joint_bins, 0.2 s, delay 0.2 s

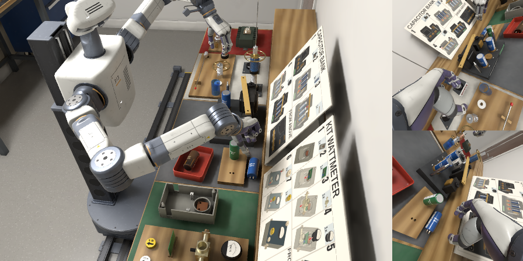R joints 100 52 -87 85 111 -62 -62, 639 -230 145, 41 -7 -91, 9 99 -4, 49, tips 15 15 125, 24 78 125, 6 79 126, -10 40 66, -21 39 59. L joints 136 70 -110 118 104 -68 17, 469 253 204, 0 0 -100, -85 53 0, 51, tips 15 -14 124, 24 -80 126, 7 -79 125, -10 -40 66, -21 -39 60. Torso joints 546. Base. Camera 673 -1025 986, -18 70 -69, 98 19 -7

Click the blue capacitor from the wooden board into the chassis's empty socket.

128 128 128 128 128 128 128 130 128 128 128 128 128 128 128 128 128 128 128 128 128 128 128 128 128 128 128 128 128 128 134 128 128 128 128 128 128 128 128 128 128 128 128 128 128 128 128 128 128 128
